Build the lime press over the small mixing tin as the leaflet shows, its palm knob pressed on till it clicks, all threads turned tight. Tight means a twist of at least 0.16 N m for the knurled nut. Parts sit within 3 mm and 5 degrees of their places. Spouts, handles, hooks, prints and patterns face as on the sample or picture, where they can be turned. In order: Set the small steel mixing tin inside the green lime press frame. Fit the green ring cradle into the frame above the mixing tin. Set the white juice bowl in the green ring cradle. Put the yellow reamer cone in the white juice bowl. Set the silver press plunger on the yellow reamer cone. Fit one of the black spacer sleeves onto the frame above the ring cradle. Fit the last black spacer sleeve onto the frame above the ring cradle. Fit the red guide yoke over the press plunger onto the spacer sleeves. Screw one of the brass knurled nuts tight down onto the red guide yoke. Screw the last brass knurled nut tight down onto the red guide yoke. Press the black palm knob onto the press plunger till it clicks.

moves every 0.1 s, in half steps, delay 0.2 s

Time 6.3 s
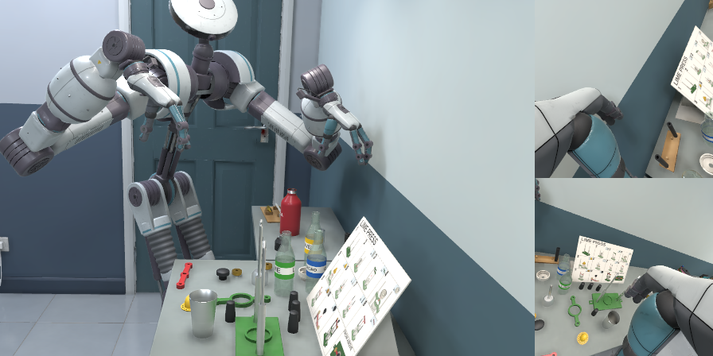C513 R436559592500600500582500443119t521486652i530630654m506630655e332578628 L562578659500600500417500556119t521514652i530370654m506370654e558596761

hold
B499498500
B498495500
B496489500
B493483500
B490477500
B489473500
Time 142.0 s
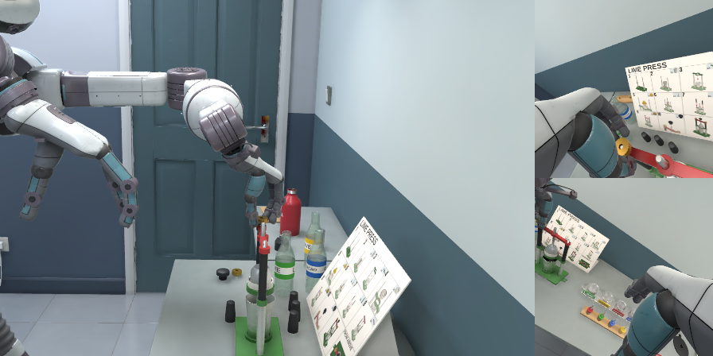C513 R433559442499600500600501505119t521486652i530630654m506630655e328578407 L503596557500600498439499421034t522469653i530415655m506415655e444531645

L501494504503388500500e497458396
L502494503503394500500e501524433
L498502501502414503500t500497500i500503500m500503500e500524446
L498506504501444504500t500495500i500505500m500505500e490456441
L501494502501466502500t500495500i500505500m500505500e477412438
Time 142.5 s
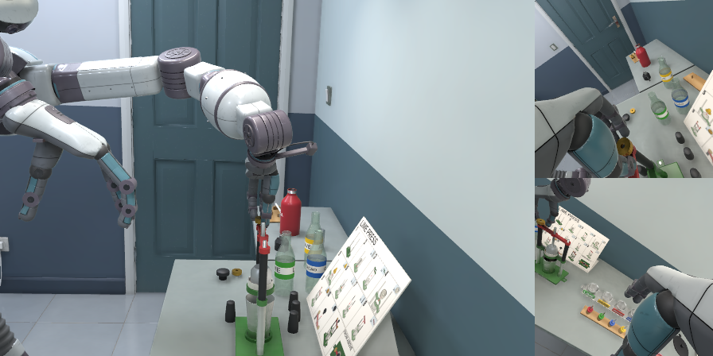C513 R433560442499600500600501505119t521486652i530630654m506630655e328578407 L503596557501600499530499405034t522469653i530415655m506415655e445518620

L498494501501476502500t500495500i500505500m500505500e477426440
L497496500500480500500t500499500i500501500m500501500e481448450
L501498502500488500500t500496499i499502499m500501499
Lt500491497i499505498m500502498e494486485
Lt501487496i499509497m500504498
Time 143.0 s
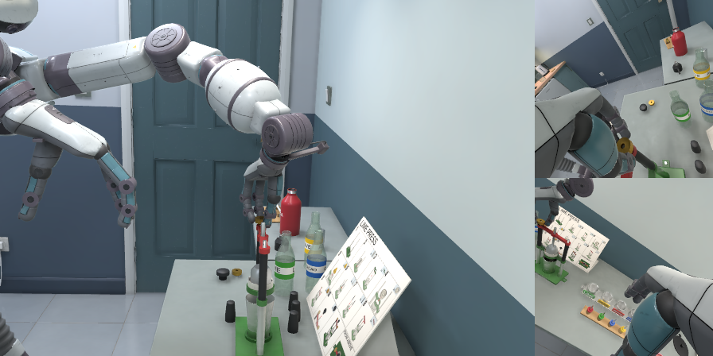C513 R433559442500600500600500505119t521486652i530630654m506630655e328578407 L502596558500600500554499416024t522464654i530420655m506421655e441505606

L501498502500502500500
L500498500500516500500t502488497m500504499e503504515
L500498500500536500500e508508531
L500500500500560500500t501488497i500508498e511514553
L500500500500582500500e514522574
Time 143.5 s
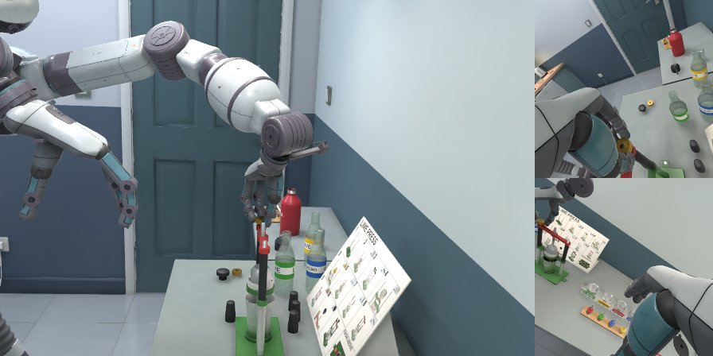C513 R433559442500600500600500505119t521486652i530630654m506630655e328578407 L503596558500600500549500413021t522462653i530421654m505422654e440504605

L502498499499598498500e513520587
L500498497499608498500
L500498497499612498500
L499498496499612498500e486456587
L499498498499612498500
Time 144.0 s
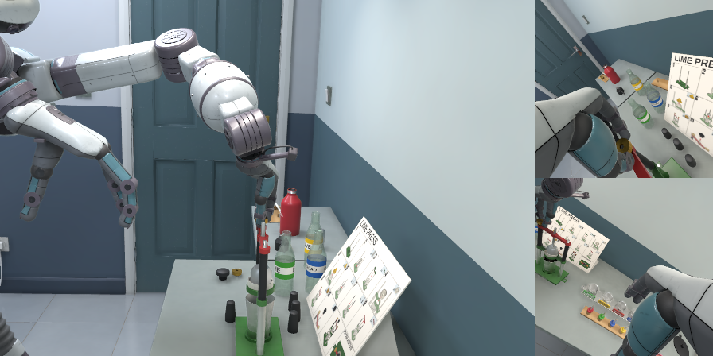C513 R433559442500600500600500505119t521486652i530630654m506630655e328578407 L503596557500600500472500404020t521463653i530422654m505422654e442506623

L499498498497612500500e480472606
L499498498497610500500e476480611
L497498500497610500500e475492612
L497500500496608501500e475508609
L497498500496604501500t503487497m501505499
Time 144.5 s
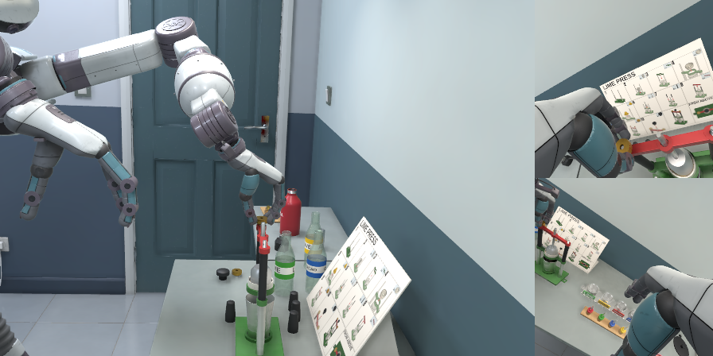C513 R433559442500600500600500505119t521486652i530630654m506630655e328578407 L502596557500600501404501472020t520463653i530423654m505422654e438498646

L497498500496592501500e479516577
L499500498496576501500
L499498498498566501500
L497500500498562501500
L499500498498560501500
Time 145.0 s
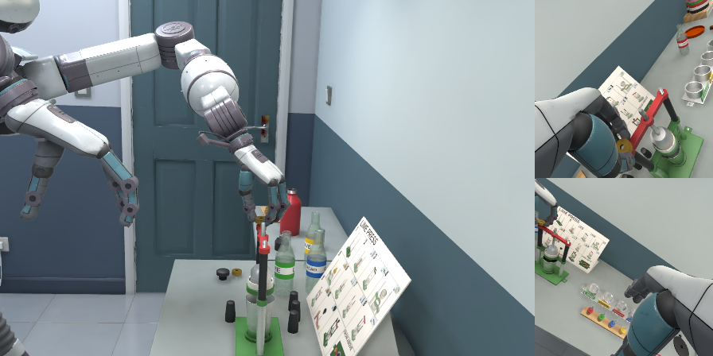C513 R433559442500600500600500505119t521486652i530630654m506630655e328578407 L502596557501600501414501550020t521463653i530423654m506422655e433501667

L499498498497558502500
L499498498498556501500e507584530
L499500498498558501500e510618527
L497500500500562503500e512640513
L497498500500568503500e513640493
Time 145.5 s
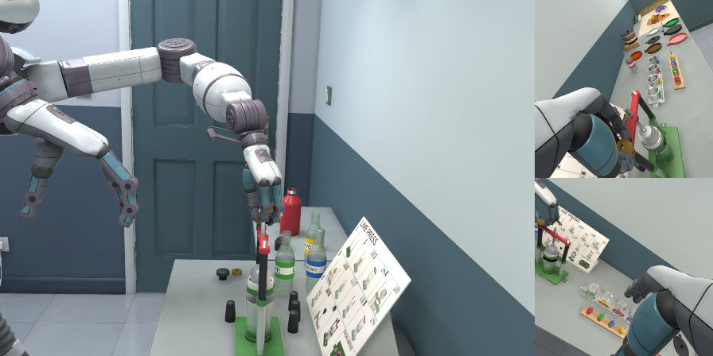C513 R433559442500600500600500505119t521486652i530630654m506630655e328578407 L502596557501600500446501584020t521463653i530423654m506422655e432512675

L497500500501572502500e515632469
L498500501501580502500e521604443
L498500501501586502500
L498500501501576502500
L497500500501556502500
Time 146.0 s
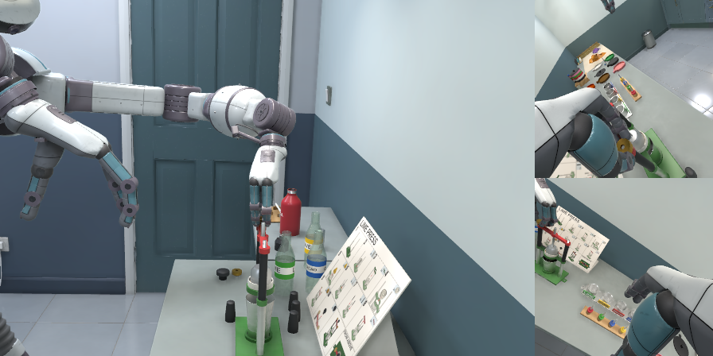C513 R433559442500600500600500505119t521486652i530630654m506630655e328578407 L502596558501600499512501599020t522463653i530423654m506422655e436544672

L497498500501530502500
hold
L497500500504502502500
hold
hold
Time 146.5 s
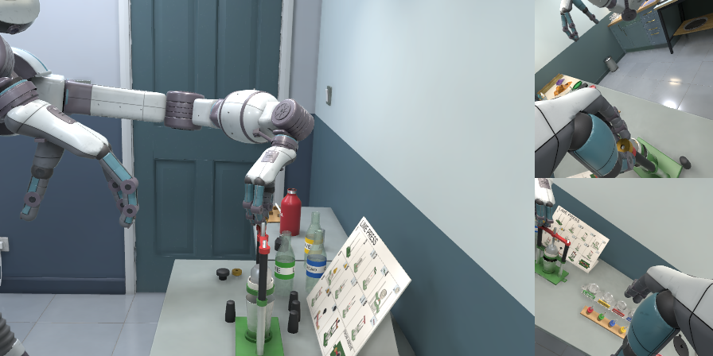C513 R433559442499600500600501505119t521486652i530630654m506630655e328578407 L502596558501600499544501590020t522463653i530423654m506423655e440549660

Lt501490498i500505499m500503499
L497498500500496500500t500496499i500502499m500501499
L497498500500482500500t500501500i500499500m500499500e494492522
L497500500500464500500
L496498498501440502500i500499500m500499500
L497500500500420500500t501500500i500499500m500499500e475476572
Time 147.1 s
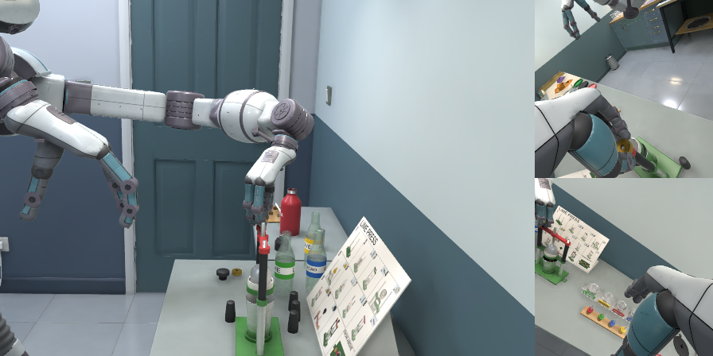C513 R433559442499600500600501505119t521486652i530630654m506630655e328578407 L502596558501600499540500592022t522464653i530422654m506422654e440548661

L499498498499418498500t501502500i500497500m500496500e474452570
L499498498499424498500t500504499i500495500m500494500
L499500498497428500500t500504500i500494501e484448539
L499502498497430500500t499502500i500497501
L502500499499432498500e493472517
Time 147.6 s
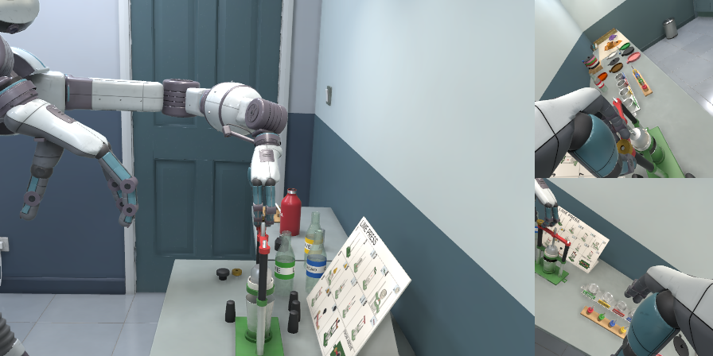C513 R433559442500600500600500505119t521486652i530630654m506630655e328578407 L501595558500600501479499598029t522467653i530419654m506418655e434540676

L500500497500432500500e497496507
L502502499500430500500
L503498500500426497500
L502498499502422499500i500499500
L502500496502416499500
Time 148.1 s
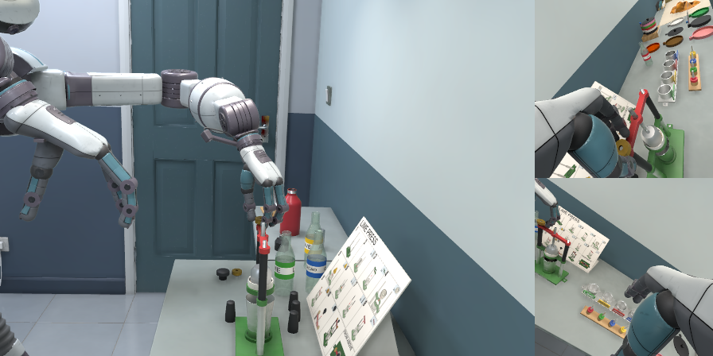C513 R433559442500600500600500505119t521486652i530630654m506630655e328578407 L501596557499600499427500568034t521469653i530416655m506415655e433534679

L505500496502408499500e528490436
L504502499503398498500
L506500501504392499500e535492401
L504500499504388499500
L504498499504386499500e531502382
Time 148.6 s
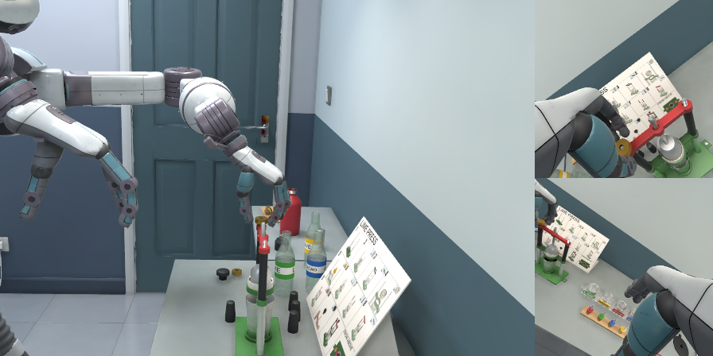C513 R433559442499600500600501505119t521486652i530630654m506630655e328578407 L502596557500600498400500498034t521469653i530415655m506415655e438532667

L500502500504386502500e523466378
L501500502504388502500e515422373
L502496503506388501500e505404373
L501500504506386501500e497416376
L502494503504388502500e496458395
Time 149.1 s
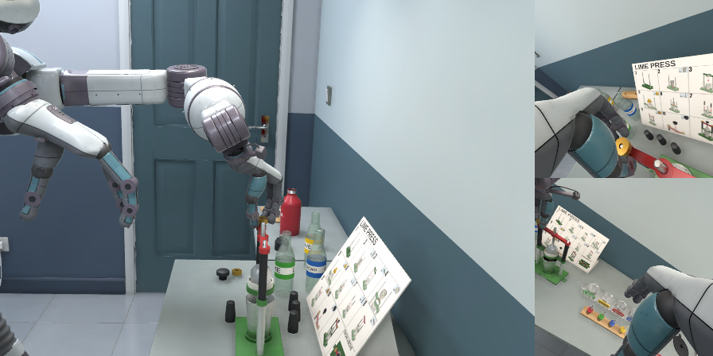C513 R433559442500600500600500505119t521486652i530630654m506630655e328578407 L503596557500600498447498415034t521469653i530415655m506415655e445526639

L504494505503394500500t501499500e503526432
L500500503502414503500t501496500i500504500m500503500e501524447
L498506504502444503500t500494500i500506500m500505500e488456439
L501496502501468502500i500506500m500505500e479414436
L498496501501478502500t501495500i500506500m500505500e478428442
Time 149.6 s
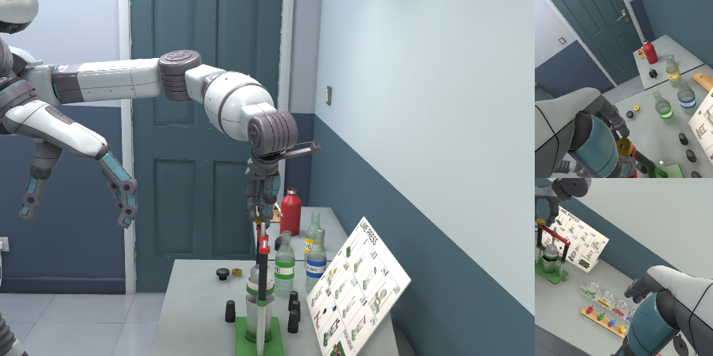C513 R433560442499600500600501505119t521486652i530630654m506630655e328578407 L503596558501600499536499407033t521468653i530415655m506416655e445520618

L497498500501480502500t501499499i500502499m500500499e480450448
L503496500500486500500t501495498i500504498m500501499
Lt500490497i499507497m500502499e492486486
L500500503t500487497i499510497m500504499
hold
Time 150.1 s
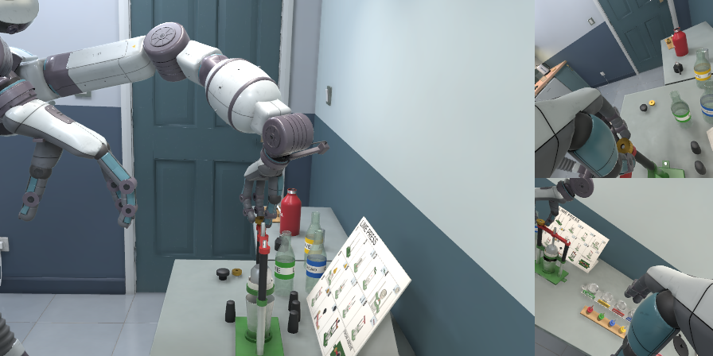C513 R433559442500600500600500505119t521486652i530630654m506630655e328578407 L503596558501600500555500417023t522464653i530421655m506420654e440504605

L500500500500514500500t501488497m500504498e504504512
L500498500500534500500e508508529
L500500500500560500500e512514551
L499500498500580500500e513520569
L499498498499596498500e513520587
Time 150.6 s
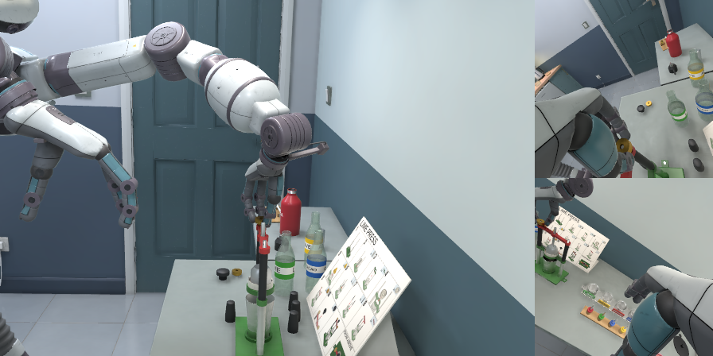C513 R433560442499600500600500505119t521486652i530630654m506630655e328578407 L503596558500600500546500411020t521462653i530422654m505421654e441504607

L500498497499606498500
L499498496499612498500
L498498497499614498500
L498498497499614498500e483460593
L499498498499612498500
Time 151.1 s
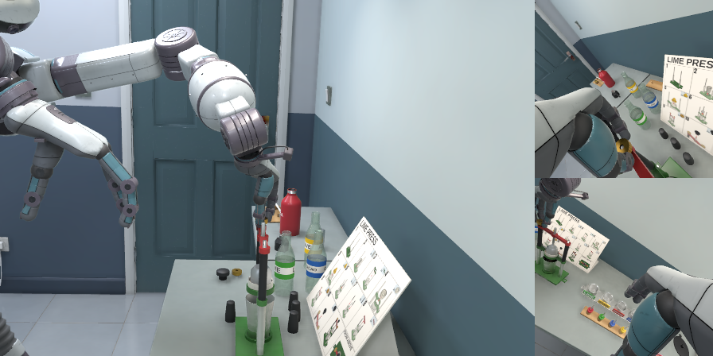C513 R433559442500600500600500505119t521486652i530630654m506630655e328578407 L503596557500600500465500406020t520462653i530423654m505421654e442505626

L497498500497612500500e477478608
L497498500497612500500
L497498500497610500500e475506609
L497500500497604500500e475512599
L497498500496592501500
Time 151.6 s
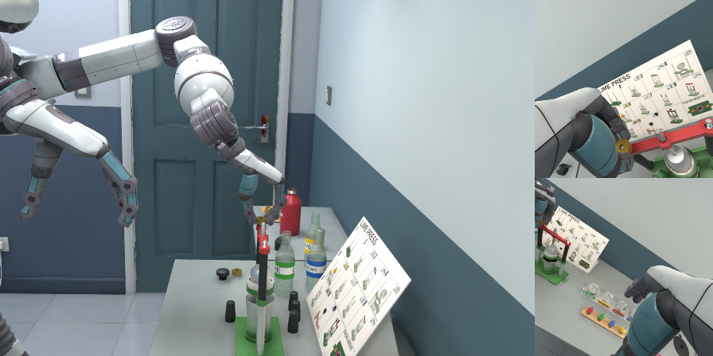C513 R433559442500600500600500505119t521486652i530630654m506630655e328578407 L502596557500600501402500479020t520463653i530423654m505421654e437498651

L498498501496578501500e482512560
L498498501497568502500
L499498498498564501500
L499498498498560501500
L500498500497556500500
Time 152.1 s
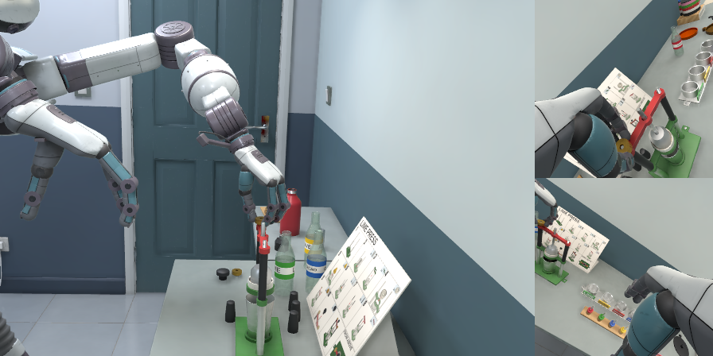C513 R433559442500600500600500505119t521486652i530630654m506630655e328578407 L501596557501600501416500554020t520462653i530423654m505421654e432501668

L500498500497554502500e506584533
L500498500498556501500t503488497i500507498e509614530
L500498500498560501500e511638519
L500498500500566500500e512640496
L500498500500570503500e514634475
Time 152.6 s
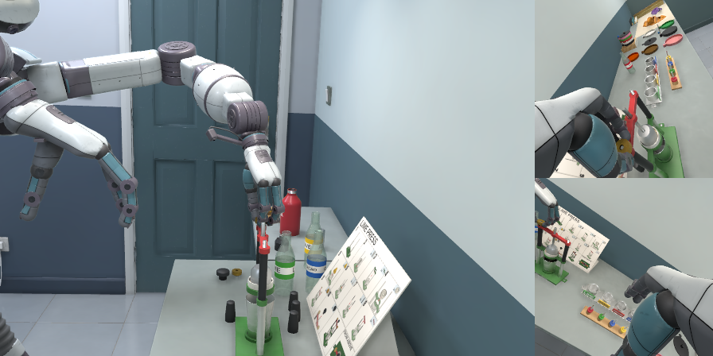C513 R433559442500600500600500505119t521486652i530630654m506630655e328578407 L501596557501600500453500588020t520463653i530423654m505422653e433517676

L500498500501578502500e519610447
L498500501501588502500
L498498501501580502500
L499500498501560502500
L499498498501534502500
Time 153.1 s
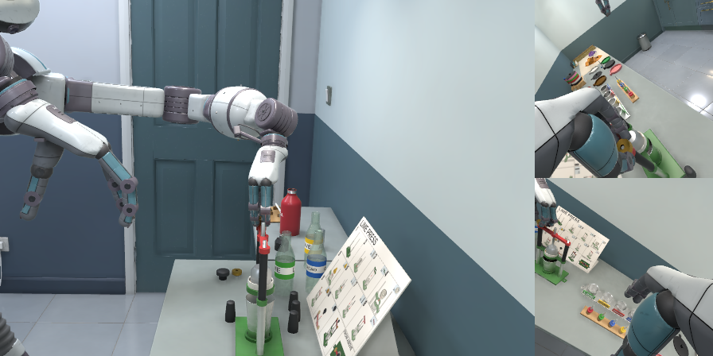C513 R433559442500600500600500505119t521486652i530630654m506630655e328578407 L501596558501600499517500599020t522463653i530423654m505422653e437547668

hold
hold
L497498500503500500500
Lt499489497i500506498
Lt500496499i500503499m500501500
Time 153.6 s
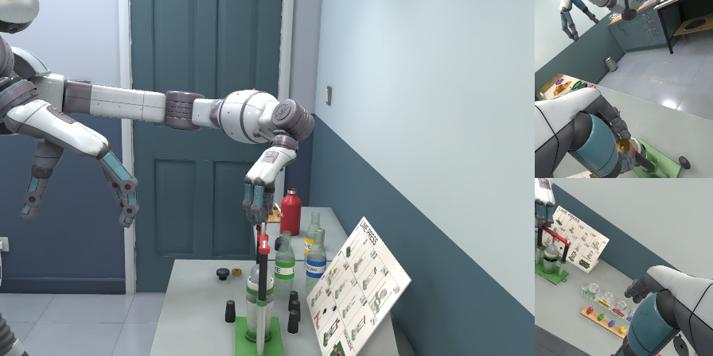C513 R433559442499600500600501505119t521486652i530630654m506630655e328578407 L502596558501600499544501590020t522463653i530423654m505422653e440549660

L499500498500498500500t501500500i500499500m500499500
L499500498500486500500t501501500e496494515
L497500500500470500500i500499500m500499500
L497500500500446500500t500500499i500498500m500498500
L499500498500426500500t500501500i500497500m500497500e476482569
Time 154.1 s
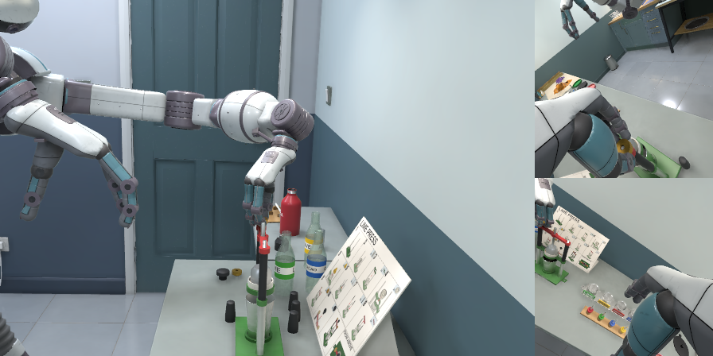C513 R433559442500600500600500505119t521486652i530630654m506630655e328578407 L501596558501600500543500590023t522465653i530422654m505422653e440548661

L499498498500420500500t500503500i500496500m500497500e476454569
L499496498499422498500
L499498498499426498500e481446546
L500500497497428500500i500498500m500498500
L502500499499430498500i500498500e491464521
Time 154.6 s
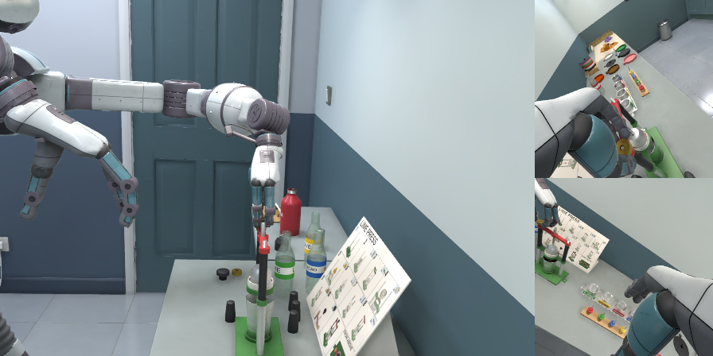C513 R433559442500600500600500505119t521486652i530630654m506630655e328578407 L501596558500600501483499598029t522468653i530418654m505418653e435540675

L500502497499436498500t499497500i500501500m501501501e495494511
L502500499499446498500t499494500i500506500m501506501
L503496500499460498500t499490501i500509501m500509501
L501498502500478497500t500497500i500501500m500499500
Lt501491497i499502498m500499498
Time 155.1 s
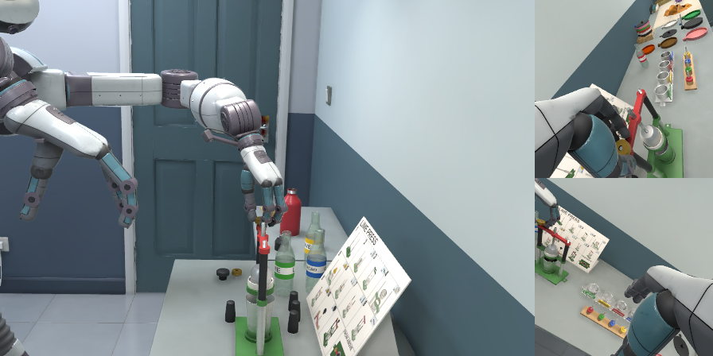C513 R433559442500600500600500505119t521486652i530630654m506630655e328578407 L501596557500600499432500573028t521466653i530418654m506418654e433534679

Lt502484494i499506496m500502497
L502502499500510500500
L502500499500534500500t501484495i500508498
L500498500500556500500
L501498502500564500500t500484495i500509498m501505499
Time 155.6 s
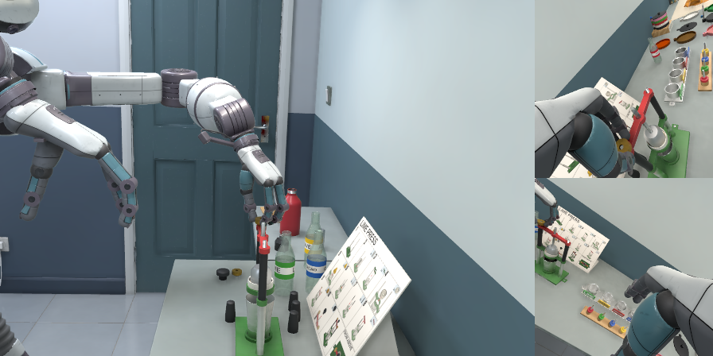C513 R433559442500600500600500505119t521486652i530630654m506630655e328578407 L501596557501600500426501567021t522462652i529422653m505420653e433534679

L503500500500566500500
L502498499500568500500
L502498499498558501500
L500498497498534501500e507514483
hold
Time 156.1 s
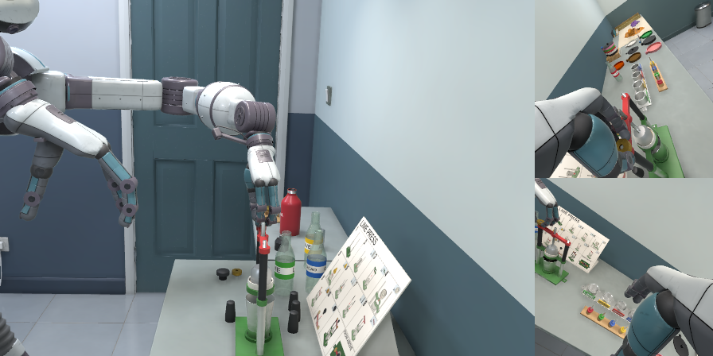C513 R433559442500600500600500505119t521486652i530630654m506630655e328578407 L501596558501600500470500595020t522462652i530423653m506421654e433541678

L500498497
hold
L500498497501508502500
L500500497501526502500
L502500499500542500500
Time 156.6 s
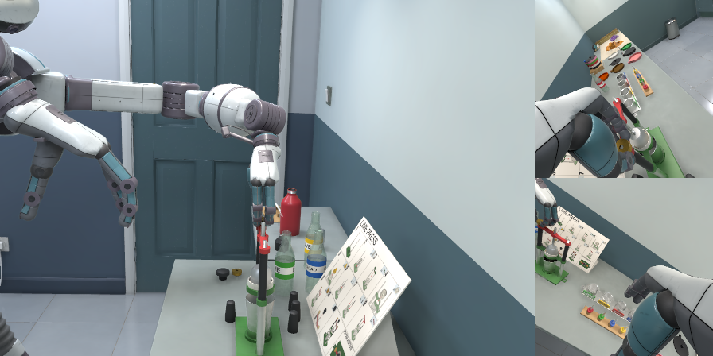C513 R433559442500600500600500505119t521486652i530630654m506630655e328578407 L501596558501600499484501599020t522462652i530423653m506421654e434543676

L502498499500548500500
L500500497500542500500
L500498497500526500500
Lt499483495
hold
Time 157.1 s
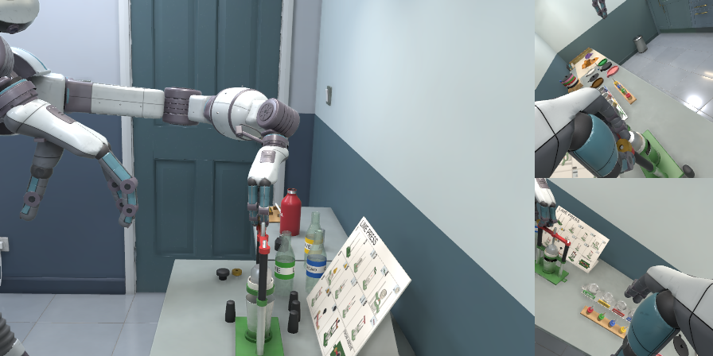C513 R433559442500600500600500505119t521486652i530630654m506630655e328578407 L501596558500600500515500599020t523462652i530424653m506421653e437547669

hold
Lt499490498i500505499m500503499e502490499
L500500497500500500500t500498500i500501500m500501500
Lt501500500i500499500m500499500
L500500497500498500500t500500499
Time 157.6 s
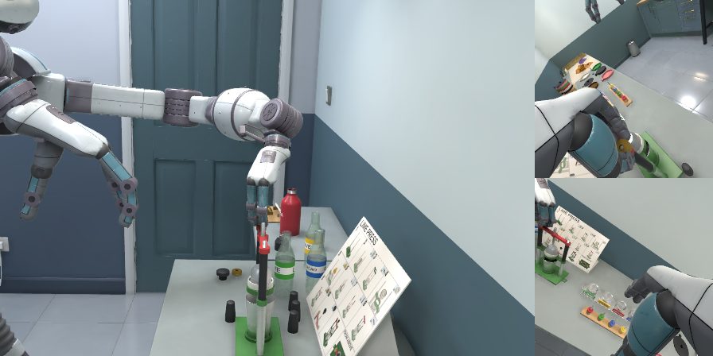C513 R433559442500600500600500505119t521486652i530630654m506630655e328578407 L501596558500600500519500598020t522462652i530423653m506421654e437547668

L500500497500488500500t500500499i500499500m500498500
L500500497500472500500t500500499i500498500
L500498497500454500500t500501500i500496500m500497500
L499498498500438500500t500501500e484470543
L499500498500432500500
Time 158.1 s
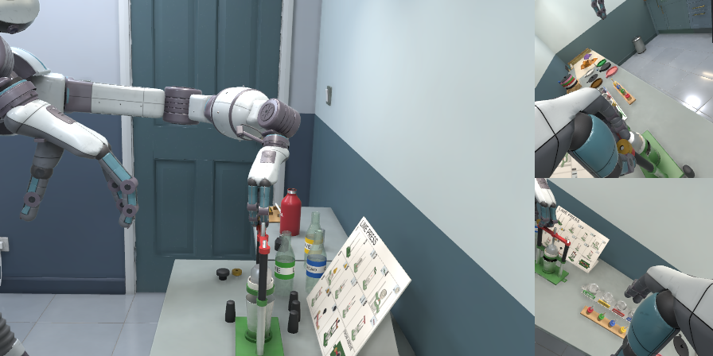C513 R433559442500600500600500505119t521486652i530630654m506630655e328578407 L501596558500600500510500600025t522466652i530422654m506419654e437546670

L499498498499430498500i499500500
L499500498499430498500i500499500m500499500
L500500497499430498500t499501501i500498501e492484516
L500500497499440498500t499498501i500500501m500502501
L502502499499452498500t499495501i500504501m500506501
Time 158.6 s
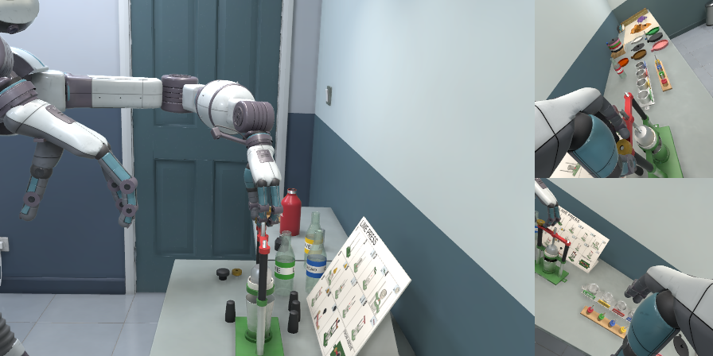C513 R433559442500600500600500505119t521486652i530630654m506630655e328578407 L501596557500600500453500588028t522467652i530419654m506417654e433537679

L503498500500470497500i500504500
L500500500502486499500t500499500i500505500m500505500
Lt500498499m500501499
L502502499500500500500t501487496i500506498m500504498
L500502500500514500500t502476493i500512496m501507497
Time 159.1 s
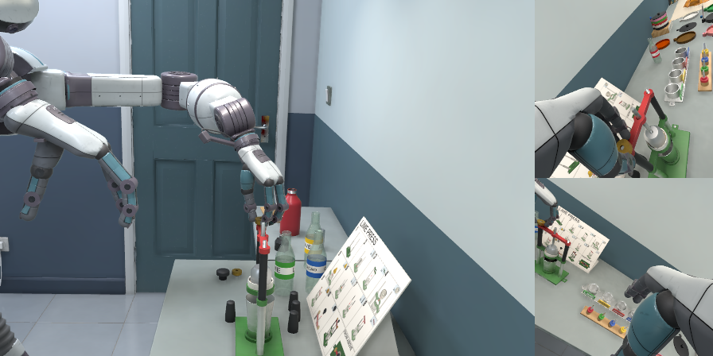C513 R433559442500600500600500505119t521486652i530630654m506630655e328578407 L501596557501600500425501566024t521465654i530421655m506421655e433536679

L498500501500538500500t503469490i499516494m501509497
L500500503500558500500
L501500502500566500500m500509496
L502500499498566501500m500510496
L502500499498566501500
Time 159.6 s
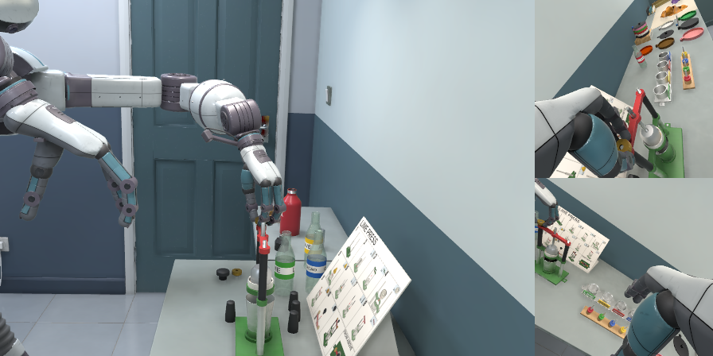C513 R433559442500600500600500505119t521486652i530630654m506630655e328578407 L501596557501600500441500581019t522462653i530423654m506422654e432538680

L502498499498554501500
hold
L500498497500508500500
Lt499473490m501508497
hold
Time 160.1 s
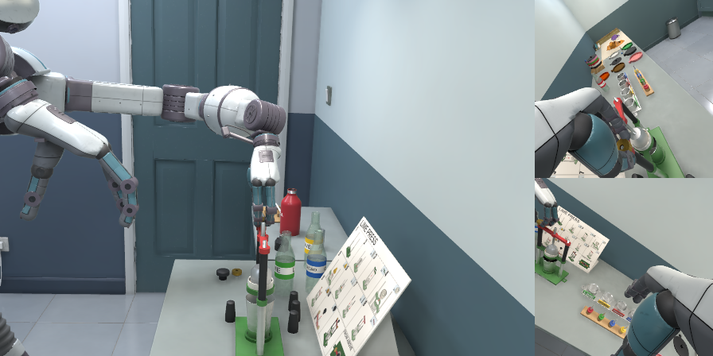C513 R433559442500600500600500505119t521486652i530630654m506630655e328578407 L501596558501600499484501599018t524462653i529423654m505424654e434545675

L500500497500512500500
L500500497500530500500e509506479
L500500497500544500500
L500500497501548502500
L500498497501540502500
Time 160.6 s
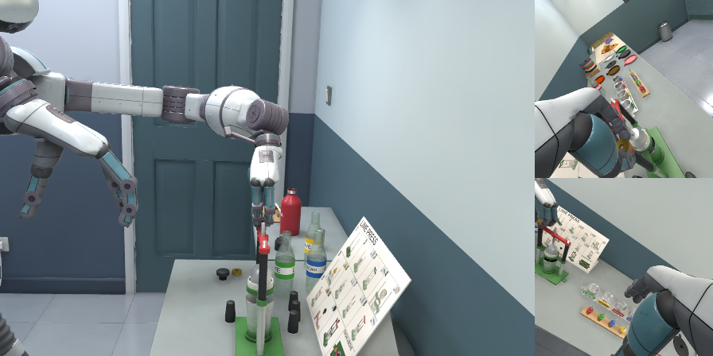C513 R433559442500600500600500505119t521486652i530630654m506630655e328578407 L501596558501600500493500600018t523462653i529423654m505423654e435546674

hold
L500498497500506500500t498473491
hold
hold
Lt499486496i500508498m501504498
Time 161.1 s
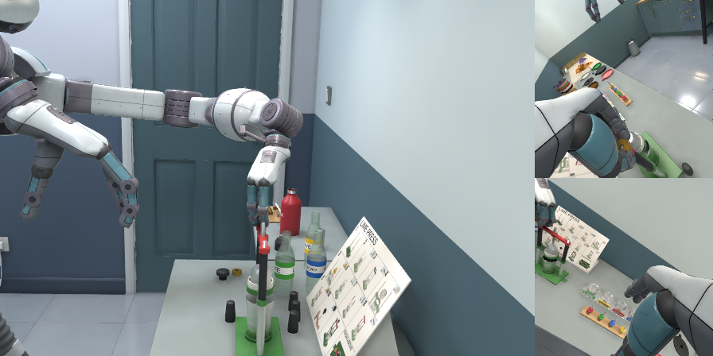C513 R433559442500600500600500505119t521486652i530630654m506630655e328578407 L501596558501600500519500598018t523462653i529423654m505423654e437548667

Lt501500500i500499500m500501500
L500500497t501500500m500499500
L500500497500498500500t500500499
L499500498500486500500t500500499i500499500m500499500
L499500498500472500500m500498500e491488526
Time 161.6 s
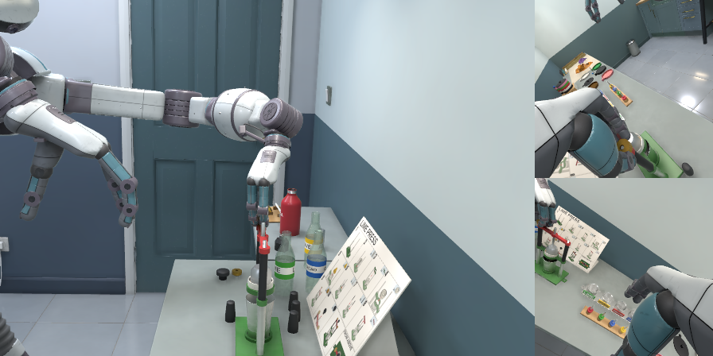C513 R433559442500600500600500505119t521486652i530630654m506630655e328578407 L501596558501600500519500598021t523464654i530422654m505423654e437548667

L499500498500454500500t499503500i500494500m500494500
L500498497500438500500t499504500i500493500m500493500
L500498497499430498500t498505500m501495500e483464544
L499498498499428498500t499502500i500498500
L499500498499428498500t499500500
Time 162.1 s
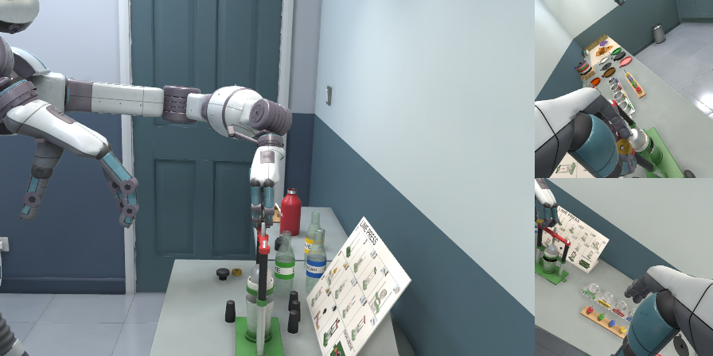C513 R433559442500600500600500505119t521486652i530630654m506630655e328578407 L501596557500600501489499599030t523467653i530417654m505417654e435545674

L500502497499430498500i500499500
L502500499499440498500t500495500i500502500m500504500e499468506
L502498499499454498500t500492500i500506500m500507500
L500498500499472498500t500490500i500509500m500510500
L500498500500488500500t500501500i500509500m500505500
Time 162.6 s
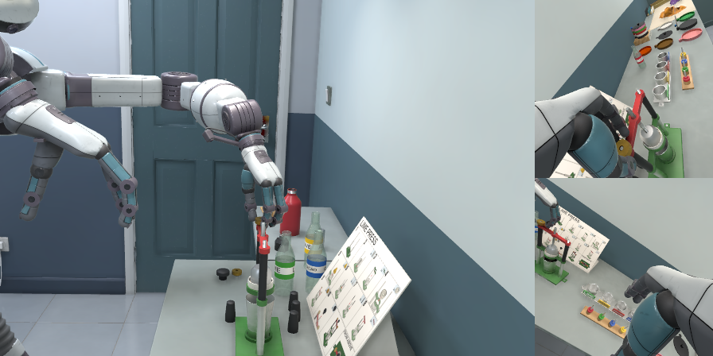C513 R433559442500600500600500505119t521486652i530630654m506630655e328578407 L501596557500600500434500575033t522469653i530415654m506416654e433535679

Li500504501m500500499
Lt500497499i500499500m500502499
L500502500500516500500t501485497i500506498m501506498
L498502501500542500500t501477494i500511496m501508498
L500502503500560500500t501481495i500509497
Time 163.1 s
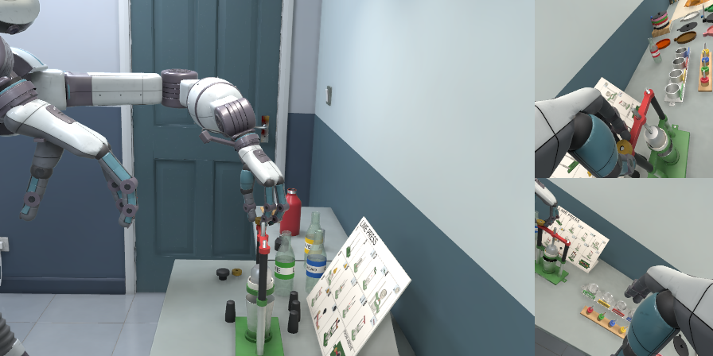C513 R433559442500600500600500505119t521486652i530630654m506630655e328578407 L502596557500600500425500566024t522466653i530423655m505421654e433534679

L500500503500564500500t501480494i499510496m500509497e503522493
L500500500500564500500t501478493i499512495m500510496
L500500500500566500500t501476492i499514495m501511496
L500500500498550501500t501473491i500515495
L502500499498524501500
